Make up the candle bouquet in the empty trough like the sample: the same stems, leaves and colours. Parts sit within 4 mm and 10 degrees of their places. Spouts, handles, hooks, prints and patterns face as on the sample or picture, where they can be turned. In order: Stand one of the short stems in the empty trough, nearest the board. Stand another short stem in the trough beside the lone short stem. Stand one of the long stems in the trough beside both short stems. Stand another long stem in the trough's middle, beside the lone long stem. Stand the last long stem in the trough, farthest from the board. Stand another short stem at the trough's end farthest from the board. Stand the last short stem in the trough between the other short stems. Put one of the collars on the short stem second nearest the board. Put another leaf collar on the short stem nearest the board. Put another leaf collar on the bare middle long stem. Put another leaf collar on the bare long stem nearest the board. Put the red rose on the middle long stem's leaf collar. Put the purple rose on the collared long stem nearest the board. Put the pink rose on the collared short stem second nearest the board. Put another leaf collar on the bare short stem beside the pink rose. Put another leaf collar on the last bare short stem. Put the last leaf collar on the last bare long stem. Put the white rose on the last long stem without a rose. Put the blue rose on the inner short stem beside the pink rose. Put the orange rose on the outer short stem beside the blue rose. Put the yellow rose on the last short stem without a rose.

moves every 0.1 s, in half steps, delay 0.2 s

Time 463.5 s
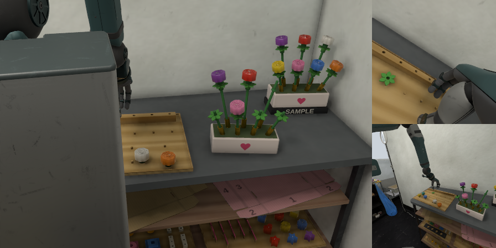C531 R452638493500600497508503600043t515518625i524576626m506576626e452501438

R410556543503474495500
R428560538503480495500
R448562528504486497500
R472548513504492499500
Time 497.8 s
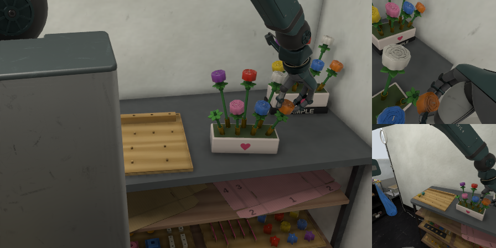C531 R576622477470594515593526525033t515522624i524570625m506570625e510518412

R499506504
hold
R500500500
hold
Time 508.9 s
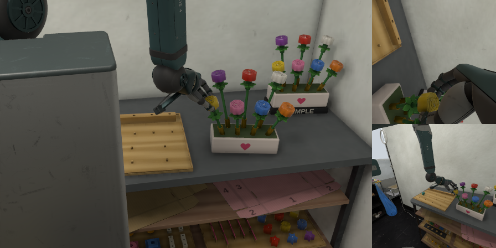C531 R520624481563575522489481598034t515522624i524571625m507570625e486501427

R504506501501504506500
R504510501501504506500
R505510503
R505510503
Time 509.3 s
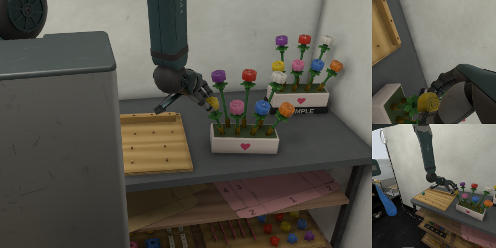C531 R521626481561577521492480598033t515522624i524571625m507570625e486502427

R505510503
R505512503
R505514505
R507516505500500500500
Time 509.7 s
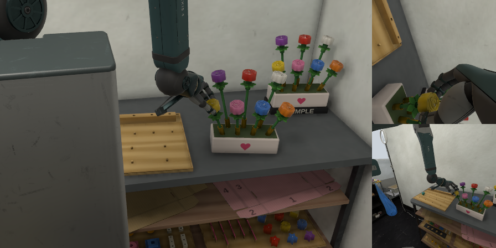C531 R522627482561577521493480598033t515522624i524571625m507570625e487504428

R507516505
R505512503
hold
hold
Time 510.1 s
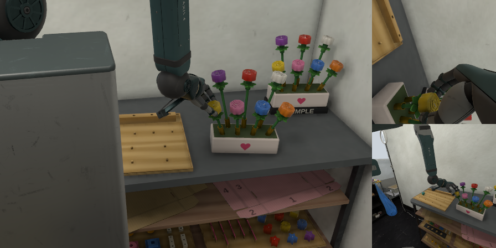C531 R523629482561577521493479598033t514522624i524570625m507570625e487506428

hold
R500506502t501508499i500497499m500496499
R498502500t501500500i500500501m500499500
Rt500498500i500502500m500502500
Rt500496500i500504500m500504500
Rt500494500i500508500m500508500
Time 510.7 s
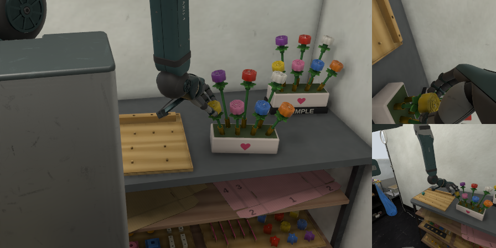C531 R522629482561577521493480598036t514520624i524571626m506571625e487505428

R500496500t501494500m500507500
R495480495t501497500i500504500m500504500
R490460490t501500500
R494434477500502500500
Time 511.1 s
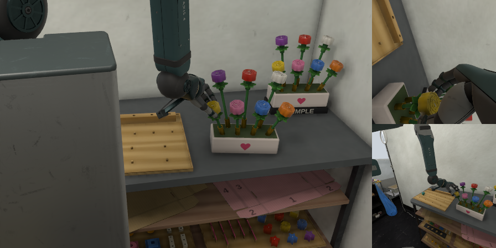C531 R522629482561577520493480598049t514514624i524579626m507578625e487504428

R501416463500504500500
R516408452500508500500
R525412449500510500500
R528422454500510500500
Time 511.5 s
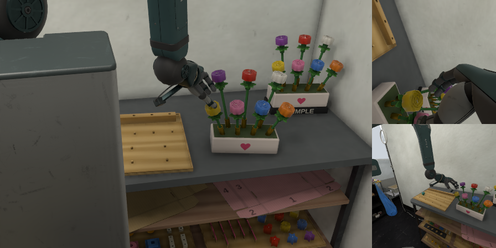C531 R521614476561577520494480598049t515515624i524579626m507579625e485489421

R523436461500508500500
R517454472500506500500
R509472482
R504488491
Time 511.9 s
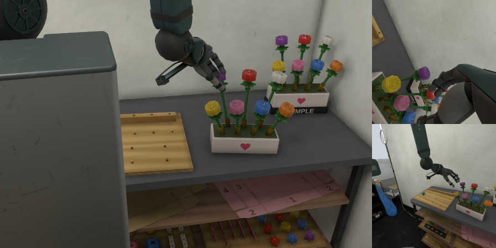C531 R526599467562577516501479598049t515515624i524579626m507579625e484476412

hold
R502500500500500500500
hold
hold
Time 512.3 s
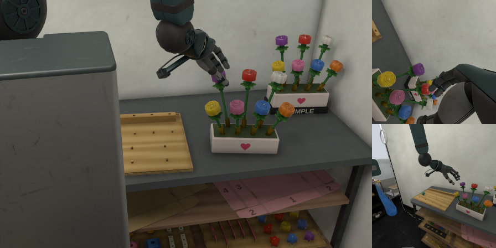C531 R527597466562577515501479598049t515515624i524579626m507579625e484474411

hold
hold
hold
hold
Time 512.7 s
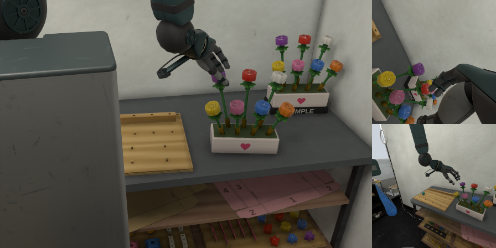C531 R527597466562577515502479598049t515515624i524579626m507579625e484474411

hold
hold
hold
hold
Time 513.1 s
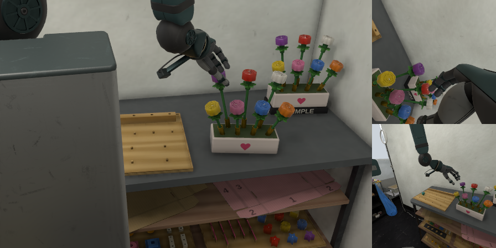C531 R527597466562577515502479598049t515515624i524579626m507579625e484474411

done
